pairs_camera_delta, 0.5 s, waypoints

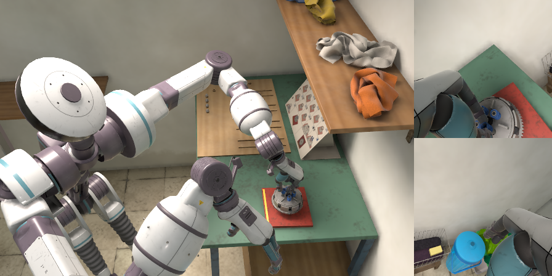R 120 286 982, 4 72 70, 75 44 -50, 119, tips 21 -14 152, 30 130 154, 6 130 155. L 316 205 1523, -12 69 71, -99 -8 -9, 2, tips 22 -42 153, 24 -73 155, 9 -56 79. Base. Camera 1351, -4 -72 -69

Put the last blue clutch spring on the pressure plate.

R: position x=+0 y=-1 z=+0 rotation rx=-0.2 ry=+0.0 rz=+0.2 thumb thumb_x=+0 thumb_y=+0 thumb_z=+0 | L: position x=-3 y=+7 z=+7 rotation rx=+0.1 ry=+7.9 rz=-7.7 grip=-2 thumb thumb_x=+0 thumb_y=-9 thumb_z=-3 index index_x=+1 index_y=+10 index_z=-3 middle middle_x=+0 middle_y=+1 middle_z=+0 | base forward=+0 left=+1 turn_left=+0.0
